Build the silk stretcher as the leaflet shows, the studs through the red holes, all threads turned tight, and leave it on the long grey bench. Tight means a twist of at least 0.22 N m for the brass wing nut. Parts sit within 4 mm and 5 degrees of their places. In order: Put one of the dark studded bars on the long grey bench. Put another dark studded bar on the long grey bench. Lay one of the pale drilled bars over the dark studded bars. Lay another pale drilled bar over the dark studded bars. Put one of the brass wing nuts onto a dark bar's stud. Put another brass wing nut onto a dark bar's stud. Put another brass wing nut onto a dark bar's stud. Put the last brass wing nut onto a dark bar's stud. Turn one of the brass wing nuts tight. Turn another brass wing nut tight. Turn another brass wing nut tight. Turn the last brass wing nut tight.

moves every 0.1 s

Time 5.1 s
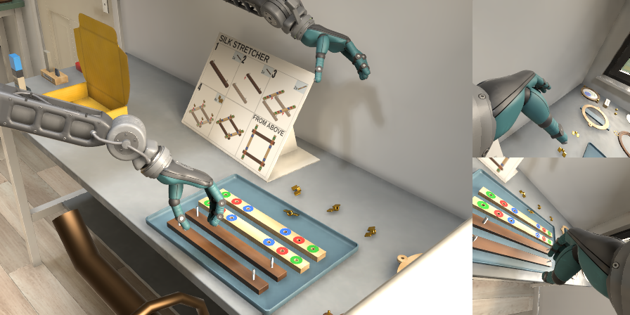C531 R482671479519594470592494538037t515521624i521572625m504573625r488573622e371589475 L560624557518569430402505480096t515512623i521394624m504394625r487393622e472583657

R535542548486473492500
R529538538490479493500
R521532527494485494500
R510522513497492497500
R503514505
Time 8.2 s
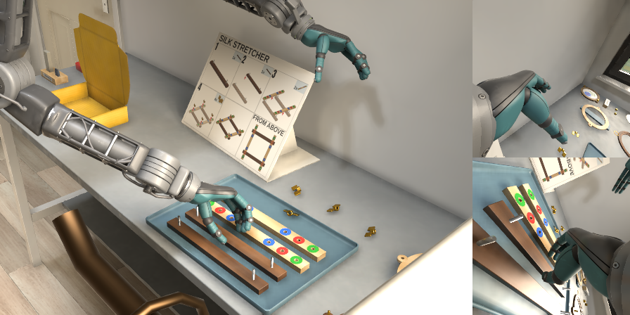C531 R496692497540585465573493568037t515521624i521572625m504573625r488573622e384609510 L560624556518569430402505480096t515512623i521394624m504394625r487393622e472584657

R499509501
R500508500
R500507500
R500504500
hold
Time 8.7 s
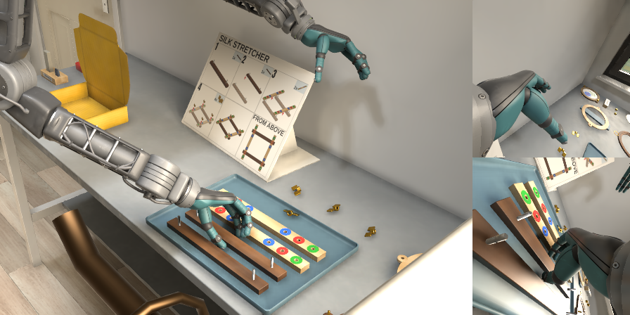C531 R496696497540585465573493568037t515521624i521572625m504573625r488573622e386609509 L560624556518569430402505480096t515512623i521394624m504394625r487393622e472584657

hold
Rt500505500i500496500m500495500r500495500
hold
Rt500505500i500496500m500495500r500495500
Rt500504500i500496500m500495500r500495500
Rt500504500i500496500m500495500r500495500
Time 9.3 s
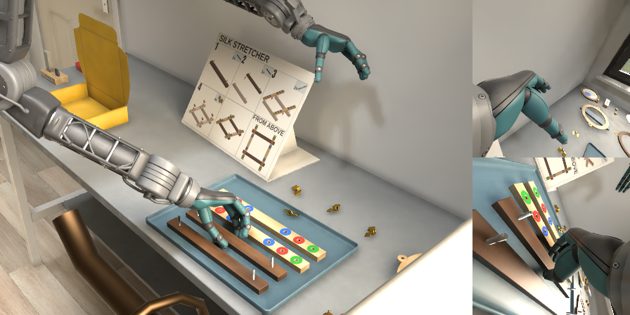C531 R496696497540585465573493568026t515526624i521568625m504567626r488566622e386609508 L560624556518569430402505480096t515512623i521394624m504394625r487393622e472584657

Rt500499500i500495500m500499500r500495500
Rt500504499i500499500m500499499
Rt501512497i500496499m500497499r500498500
Rt502518495i500494498m500495498
Rt501518495i500492497
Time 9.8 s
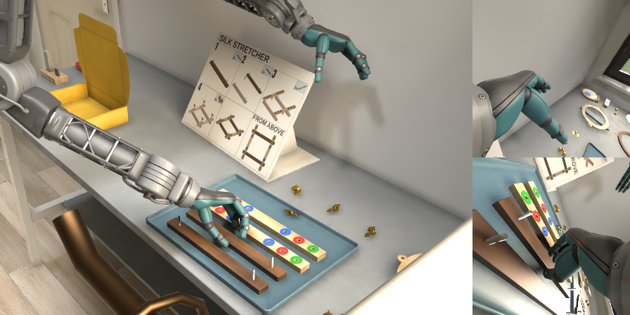C531 R496696497540585465573493568022t515529624i521567626m504565625r488561622e385609508 L560624556518569430402505480096t515512623i521394624m504394625r487393622e472584657

Ri499490497m500493498r500499500
Ri499489497
Rm501494498
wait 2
R500491500
R499480501e491499510
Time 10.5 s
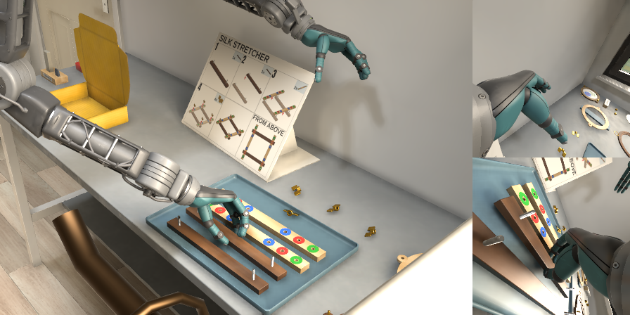C531 R496693497540585465573493568022t515529624i521566625m504564625r488560622e385609509 L561624556518569430402505480096t515512623i521394624m504394625r487393622e472584657

R498470501500499500500e486498511
R494467503501497501500e483496506
R481474507503492504500e478492493
R466484515506487507500e474487481
R454490523508481509500e471484475
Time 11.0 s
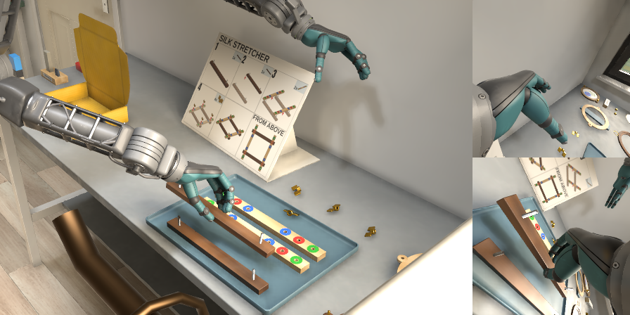C531 R488681501539588474566494575022t515529624i521566625m504564625r488560622e374605508 L561624557518569430402505480096t515512623i521394624m504394625r487393622e472583658

R449491530508477511500
R449492535507476511500
R451494538506476511500
R453496541505476510500
R456498544503476508500e490492495
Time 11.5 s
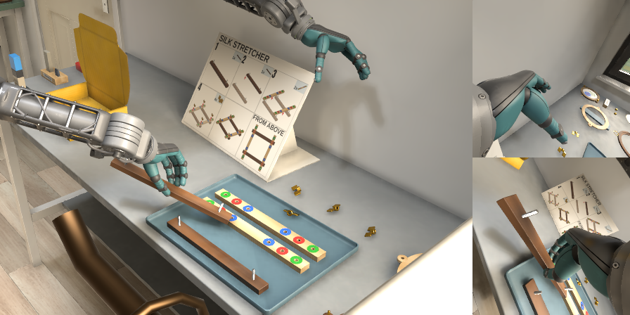C531 R459677523525597500526493596022t515529624i521566625m504564625r488560622e363597498 L560624556518569430402505480096t515512623i521394624m504394625r487393622e472584658

R459500547502476505500e492495501
R462502550501476502500
R465503552501477499500
R467505554501477497500
R470507557502478495500
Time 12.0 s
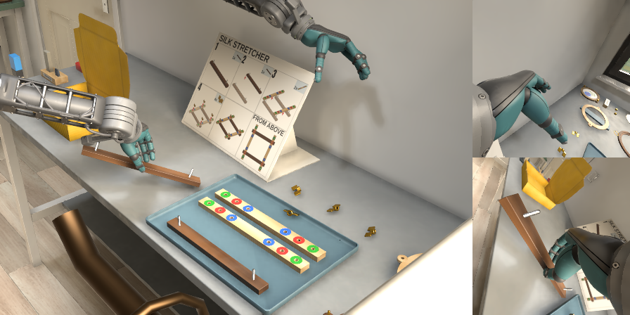C531 R441679548523597511487492599022t515529624i521566625m504564625r488560622e359595500 L560624556518569430402505480096t515512623i521394624m504394625r487393622e472584658

R473508560503478493500
R476510562504478490500e503507521
R479512563505478489500t502516496m500495499
R482513565507479489500
R486515561508480489500
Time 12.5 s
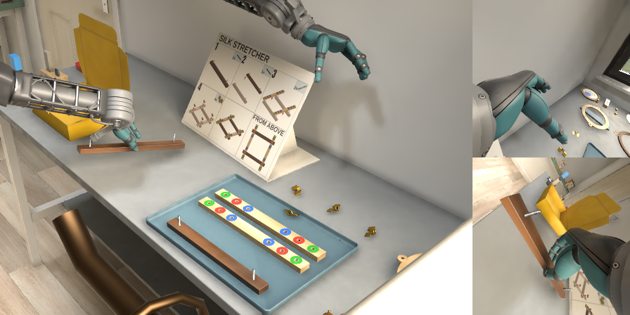C531 R429684582532590529448491585022t515529624i521567625m504564625r488560622e362599510 L560624557518569430402505480096t515512623i521394624m504394625r487393622e472584657

R491517548507485491500
R495518532505490495500
R498516515503495498500
R499513504
R499507499
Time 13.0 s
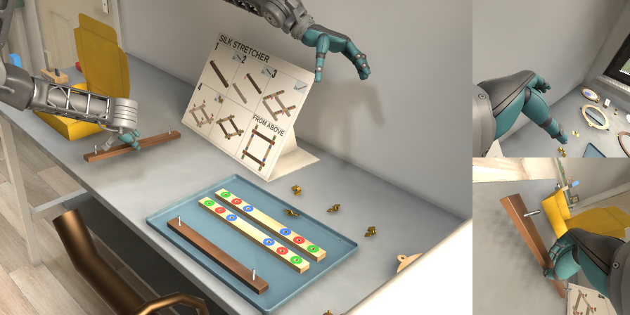C531 R426692598534584542434490574022t516529624i521567625m504564626r488560622e370604516 L561624556518569430402505480096t515512623i521394624m504394625r487393622e472584657

R500502499
hold
hold
R498502500502500498500
R496505500503500496500
R496507499503500495500
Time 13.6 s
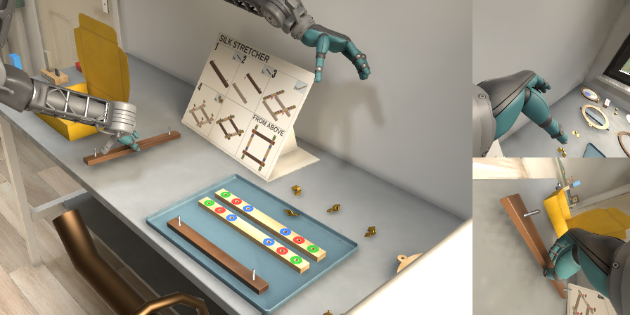C531 R426694598536583543434490574022t516529624i521567626m504564626r488560622e370604516 L561624557518569430402505480096t515512623i521394624m504394625r487393622e472584657

R497506499503500496500
R498506499
R499505500
hold
R500502500
hold
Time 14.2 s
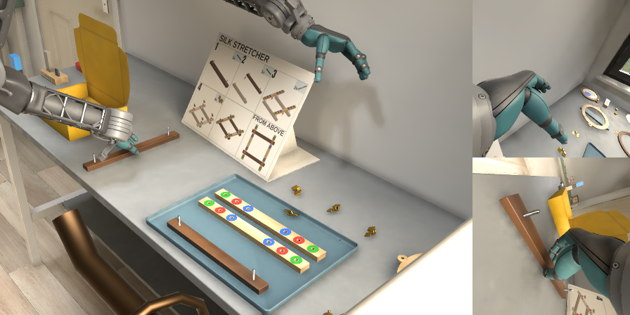C531 R425696598540579546433491574022t516529624i521566625m504564625r488560622e370604516 L560624556518569430402505480096t515512623i521394624m504394625r487393622e472583657

hold
R500500500500500500500
hold
hold
hold
R500500500
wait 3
Rt500511497i500492498m500497499
Rt500503499i500498499m500499499
Rt500499500i500501500m500501500r500501500
Rt500497500i500503500m500504500r500504500
Rt500495500i500505500m500505500r500506500
Rt500496500
Ri500501500m500503500r500507500
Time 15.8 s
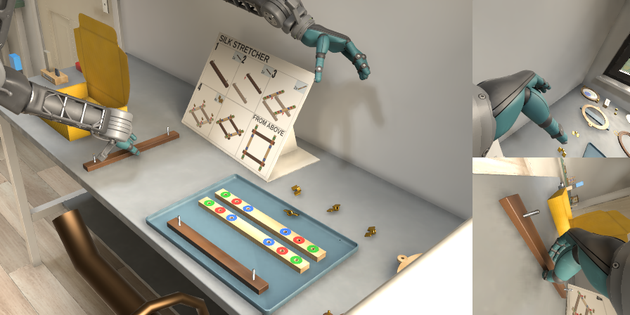C531 R425696598540579546433491574032t515523624i521572625m504569625r488566622e370604515 L560624556518569430402505480096t515512623i521394624m504394625r487393622e472584657

Ri500499500
R500498500t500498500i500501500m500503500r500506500
R501491500i500501500r500503500
R504484498500502500500
R513480491499506500500
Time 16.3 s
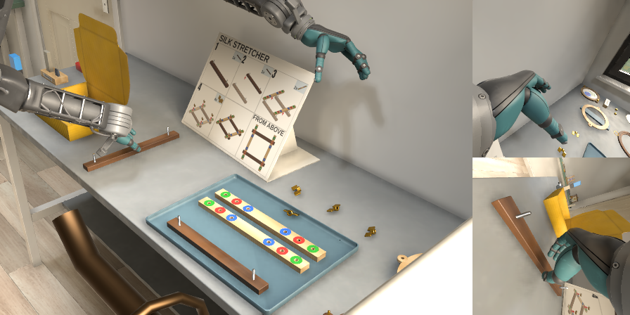C531 R426692597540580545435491575036t515522624i521572626m504572625r488573622e368603514 L560624557518569430402505480096t515512623i521394624m504394625r487393622e472584657

R525480482499511500500
R537481471499517501500
R544482464499521501500
R546483459499523501500e493495494
R544485456500524500500e493496496
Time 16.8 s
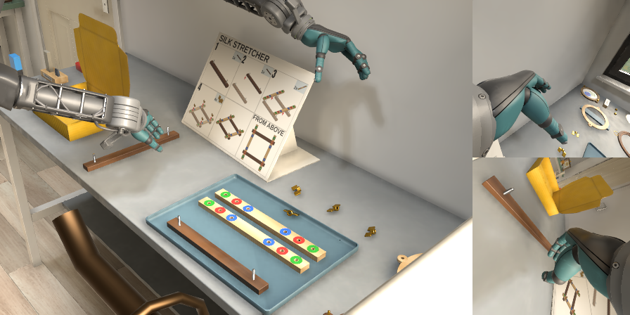C531 R448682578551581527464491593036t515521624i521572626m504572625r488573622e364601510 L561624557518569430402505480096t515512623i521394624m504394625r487393622e472583658

R541487454500524500500e494496496
R538490452499523501500e496497496
R536492450499523501500e498498497
R534494447499524501500e499499498
R531497445500524501500e500500499
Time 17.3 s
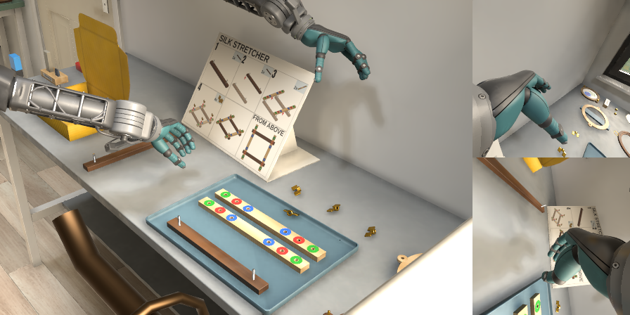C531 R467678550556583503507492599036t515521624i521572626m504572625r488573622e363599508 L560624556518569430402505480096t515512623i521394624m504394625r487393622e472584658

R529499443500523501500e502501501
R527501440499523501500e503502501
R524503438499523501500e505503501
R522506436500523501500e508505501
R519508434500523501500e510506501
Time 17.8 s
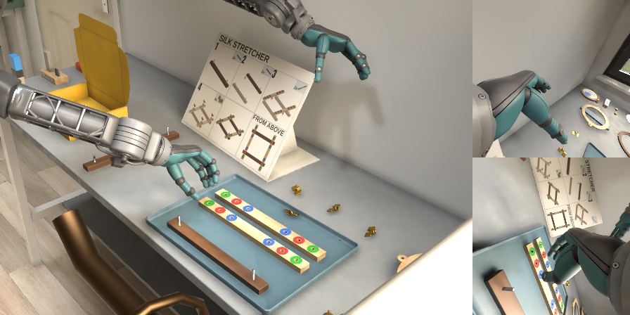C531 R480679516550584480548492587036t515521624i521572626m504572625r488573622e366601508 L560624557518569430402505480096t515512623i521394624m504394625r487393622e472584657

R516510432500523501500e512507501
R513512434500522501500
R510514447500518501500
R506515463500512500500
R502514482500506500500
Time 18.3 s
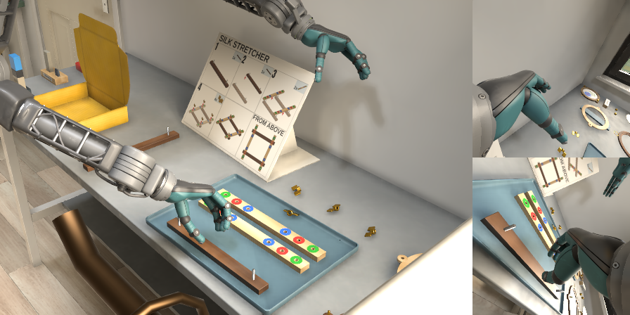C531 R485687488540585466573493568036t515521624i521572626m504572625r488573622e373604507 L561624557518569430402505480096t515512623i521394624m504394625r487393622e472584657

R500512493499502500500
R500507500
hold
hold
R501504501
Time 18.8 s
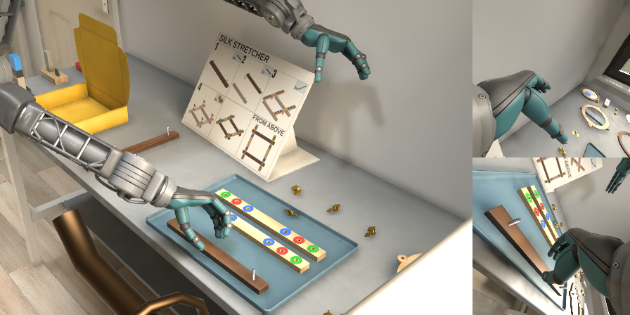C531 R485689488540585465573493568036t515521624i521572626m504572625r488573622e374605506 L560624556518569430402505480096t515512623i521394624m504394625r487393622e472584658

R503508501
R503510501500499500500
R502511501
R501511501
R501509501
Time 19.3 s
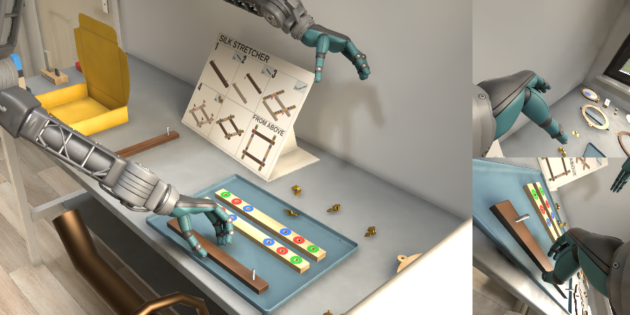C531 R486695488540585465573493568036t515521624i521572626m504572625r488573622e378606505 L560624557518569430402505480096t515512623i521394624m504394625r487393622e472584658

R500505500
hold
hold
Rt500505500i500495500m500495500r500495500
hold
Rt500505500i500494500m500495500r500495500
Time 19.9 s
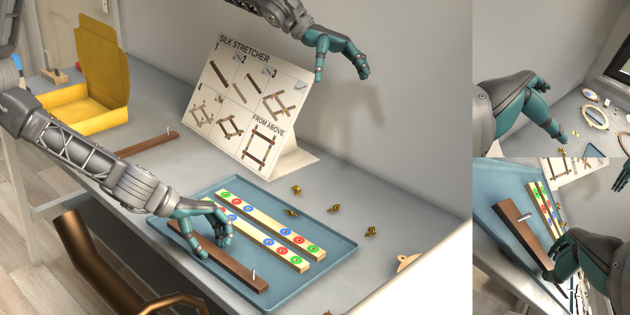C531 R486696488540585465573493568029t515525624i521569626m504569625r488569622e378606505 L560624556518569430402505480096t515512623i521394624m504394625r487393622e472584658

Rt500504500i500494500m500495500r500494500
Rt500504500i500494500m500495500
Rt500499500i500500499m500495500r500494500
Rm500495500r500494500
Rt500506499i500495499m500500499
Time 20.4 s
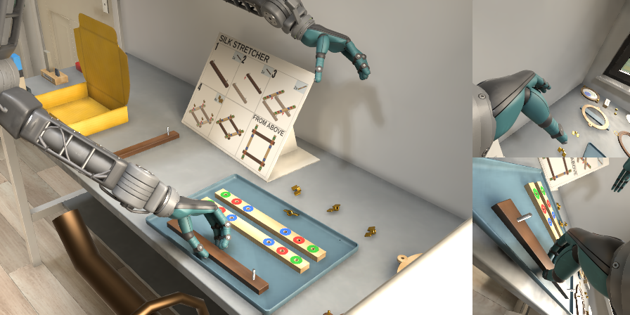C531 R486695488541585465573493568025t515524625i521566625m504562626r488560622e378606505 L560624557518569430402505480096t515512623i521394624m504394625r487393622e472584658

Rt501513498i500491499m500498499
Rt501513497
Rt501513497i499491498m500497499
Rt501514496i499490497
Rt501516496i499489497m500496499
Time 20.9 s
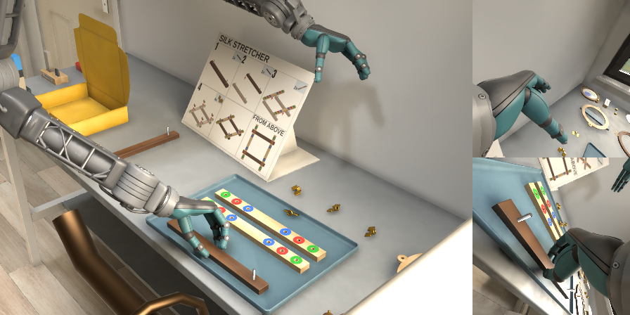C531 R486695488541585465573493568022t515527625i521565626m504563625r488558622e378606505 L560624556518569430402505480096t515512623i521394624m504394625r487393622e472584658

Rm501496498
Rt502517495i499488496
R501499500t502518495i499487496m501495498
R500491500
R500481500
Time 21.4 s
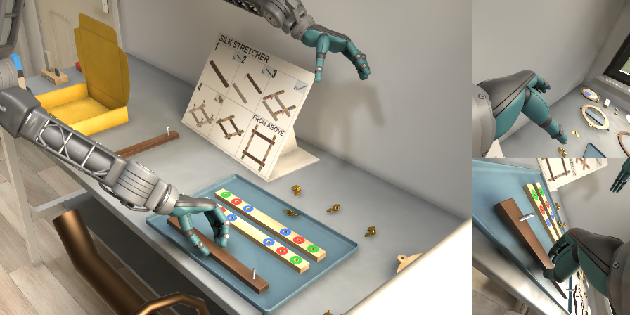C531 R486694488540585465573493568022t515527625i521565626m504563625r488558622e377606505 L561624557518569430402505480096t515512623i521394624m504394625r487393622e472584658

R500471502500499500500e487496506
R502466509500496500500
R503470526500489500500
R503478544500481500500
R502483560500474500500
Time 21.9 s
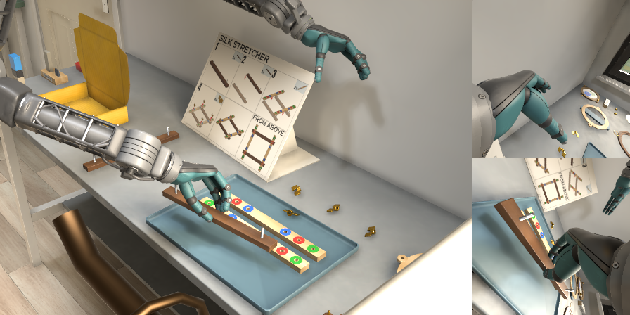C531 R487679502547585474557493582022t515527625i521565626m504562625r488558622e372604506 L560624556518569430402505480096t515512623i521394624m504394625r487393622e472584658

R499486567501469500500e504499490
R493490566501466500500e508501490
R488494562501465499500e511502490
R482500557501465500500
R477505552501465500500
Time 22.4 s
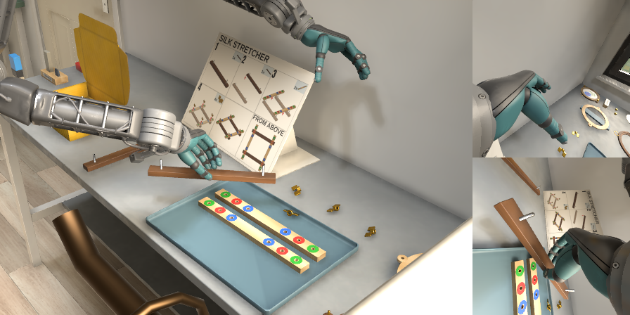C531 R481675536553585507499493600022t515527625i521565626m505563625r488558622e376604500 L560624557518569430402505480096t515512623i521394624m504394625r487393622e472584657

R472511547501465500500
R467515542501466500500
R463519536501467501500
R461523529500469501500
R467525520500476500500t503518495i500487496m500496499
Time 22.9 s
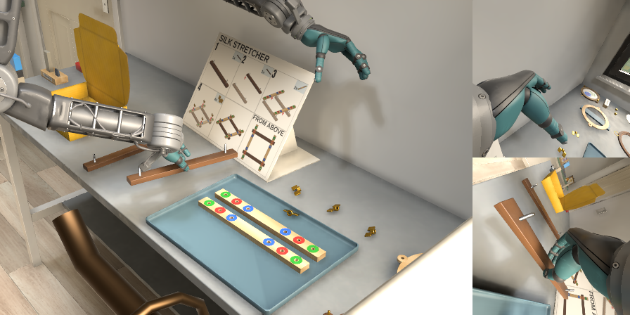C531 R462685557540585536443492582022t515527625i521565626m505563625r488558622e383606498 L561624556518569430402505480096t515512623i521394624m504394625r487393622e472584657

R477525512501484500500
R488520505500492501500
R497513502
R501506500500500500500
hold
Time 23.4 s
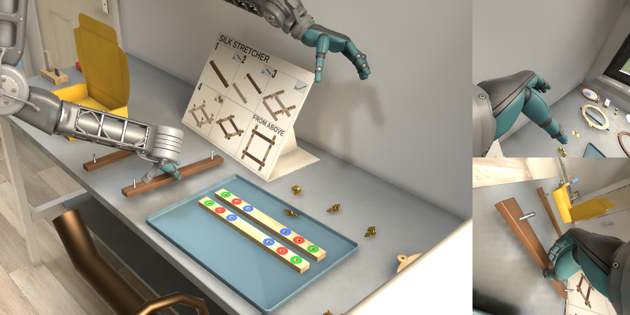C531 R458692560535585540435491576021t515527625i521565626m504562625r488558622e387607499 L561624557518569430402505480096t515512623i521394624m504394625r487393622e472584657

R500500499
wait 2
R498502500501500499500
R497505499502500498500
R496506499502499498500
R497506499502499498500
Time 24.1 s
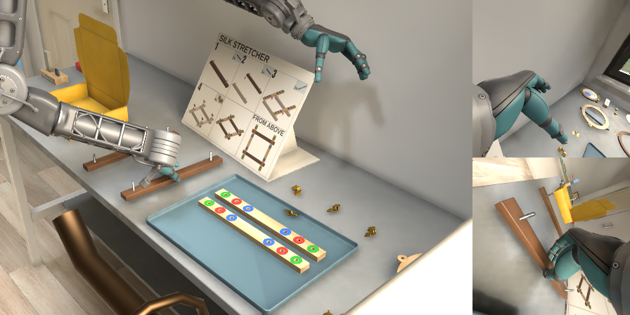C531 R457694559537583542435491575021t515527625i521565626m504562625r488558622e387607499 L560624556518569430402505480096t515512623i521394624m504394625r487393622e472584658

R499506500
R500505500
hold
R500501500
hold
hold
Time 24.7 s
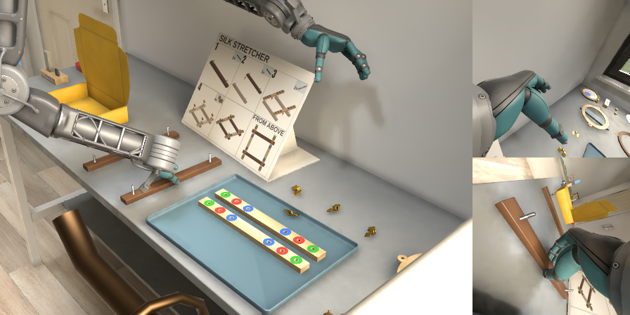C531 R456696559538582543434491575021t515527625i521564626m504562625r488558622e387607500 L560624556518569430402505480096t515512623i521394624m504394625r487393622e472584657

R500500500499500500500
hold
R501500500499499499500
hold
hold
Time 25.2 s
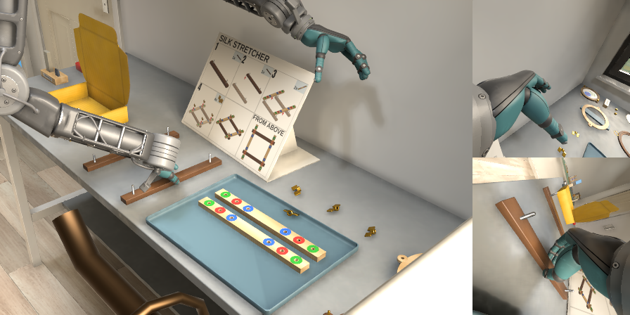C531 R457696559538582542433492574021t516527625i521565626m504562625r488558622e387607500 L560624557518569430402505480096t515512623i521394624m504394625r487393622e472584657

Rt501509498i500493498m500498499
Rt499500500i500499500m500501500
Rt500498500i500502500m500502500r500502500
Rt500496500i500504500m500505500r500505500
Rt500495499i500506499m500508500r500509500
Rt500497500m500506500r500509500
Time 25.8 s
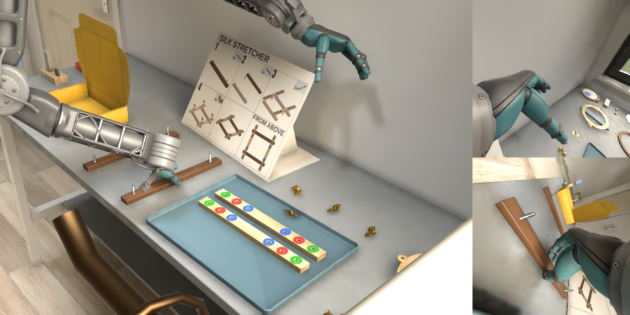C531 R457696559538582542434493574031t515523625i522569626m504567625r488563622e387607500 L560624556518569430402505480096t515512623i521394624m504394625r487393622e472584657

Rt499500500i499502500r500508500
Rt500501500i499499500
R500496500t500499500i500501500m500502500r500504500
R500488500t500499500i500501500
R503484496499504501500
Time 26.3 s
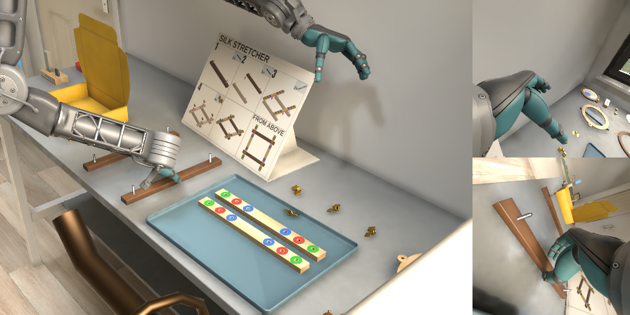C531 R457694559538582542434493574036t515522624i521572625m504572625r488572622e386607499 L561624557518569430402505480096t515512623i521394624m504394625r487393622e472584657

R509485489497509503500
R518489481496516505500
R526493474494523507500e495499502
R531494468494528509500
R534495466495531510500
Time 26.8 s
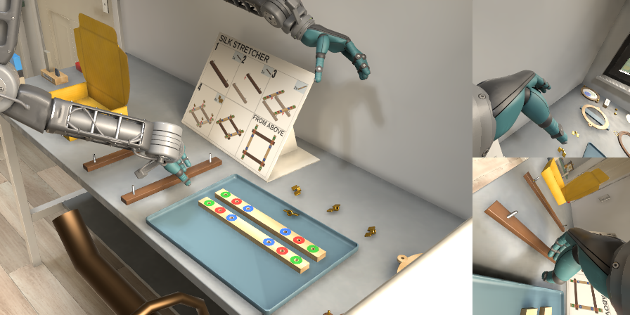C531 R467689548540589522462494592036t515521624i521572626m504572625r488573622e383606498 L560624557518569430402505480096t515512623i521394624m504394625r487393622e472583657

R536495464495531511500
R536495465497531512500
R536495465498531512500
R535495464499531512500
R536495463501531512500
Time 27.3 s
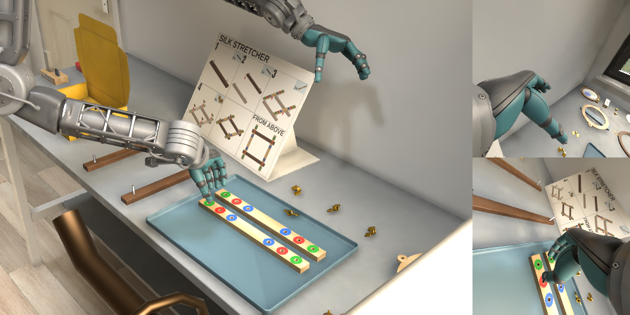C531 R484687529526597500514497599036t515521624i521572626m504572625r488573622e390608500 L560624556518569430402505480096t515512623i521394624m504394625r487393622e472584657

R536496463503531512500e525505506
R536496463504530511500e527505506
R534496465504529510500e528503504
R528498469504524508500e525500498
R520504478504517506500e519498491
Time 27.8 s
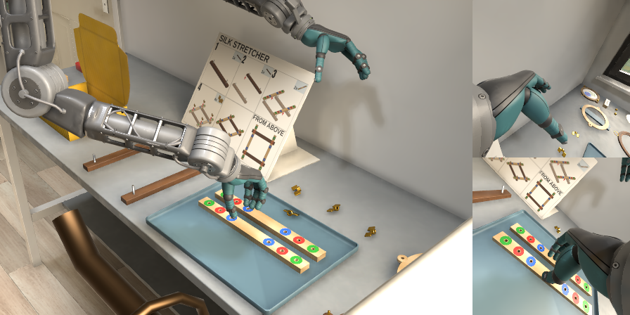C531 R503685508503600498567500575036t515521624i521572626m504572625r488573622e404609501 L561624557518569430402505480096t515512623i521394624m504394625r487393622e472583657

R511509488502510503500e513498491
R505510495500505501500
R501508499
R499504500
hold
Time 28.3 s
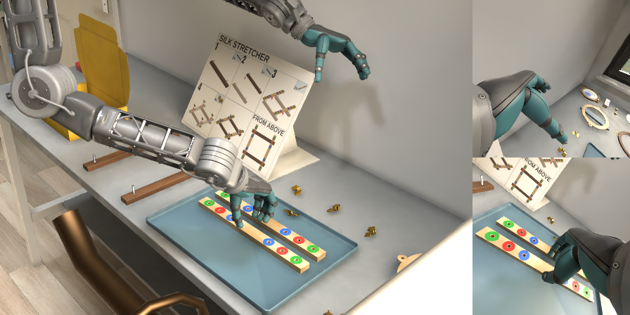C531 R506689505500600500574500568036t515521624i521572626m504572625r488573622e408609499 L560624557518569430402505480096t515512623i521394624m504394625r487393622e472584657

hold
hold
R500504501
R500508501501499500500
R500511502
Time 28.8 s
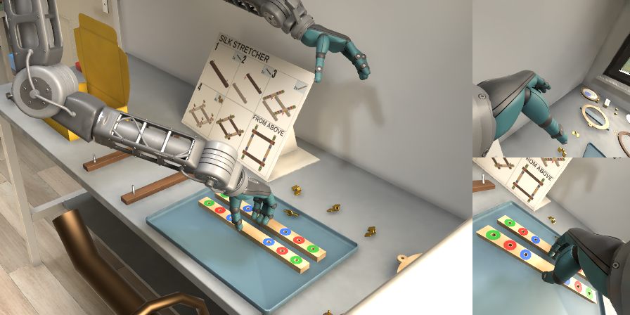C531 R506690505499600500573500568036t515521624i521572626m504572625r488573622e409609499 L560624557518569430402505480096t515512623i521394624m504394625r487393622e472584657

R501512501
R500512501
R500510500
R500506500
hold
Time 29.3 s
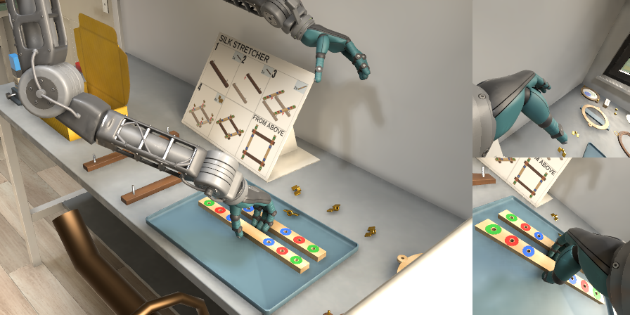C531 R506696506500600501573500568036t515521624i521572626m504572625r488573622e411609500 L560624556518569430402505480096t515512623i521394624m504394625r487393622e472584657

hold
Rt500506500i500494500m500495500r500494500
hold
Rt500505500i500494500m500495500r500494500
Rt500505500i500494500m500495500r500494500
Rt500500499i500499500m500495500r500494500
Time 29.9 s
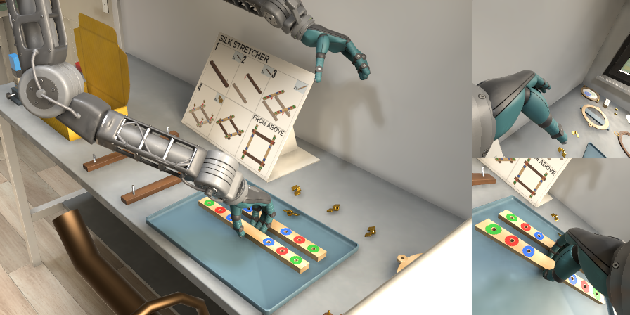C531 R506696506500600501573500568026t515526625i521566626m504566626r487566622e411609500 L561624557518569430402505480096t515512623i521394624m504394625r487393622e472584657

Rt500502499i500498499m500500499r500499499
Rt501512497i500494498m500499499r500498499
Rt502522494i500490497m500497498r500498499
Rt502525492i499487496m500495498
Ri499486496m500494498
